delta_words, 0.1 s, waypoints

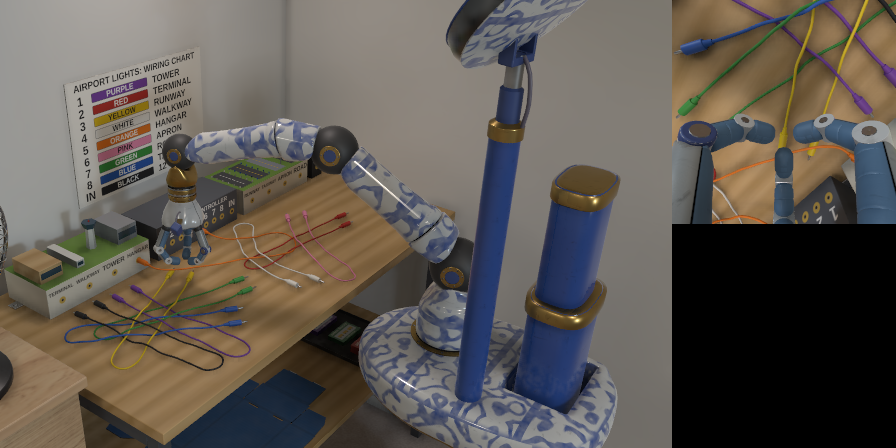R -297 889 1495, 0 99 -10, -88 5 47, 20, tips 0 -18 133, 16 9 133, -15 9 133. Base. Camera 960, 2 46 89, 100 -4 0

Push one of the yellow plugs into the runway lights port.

R right 5 ccw 33 open 1t500500500i500500500m499500500 B500500500
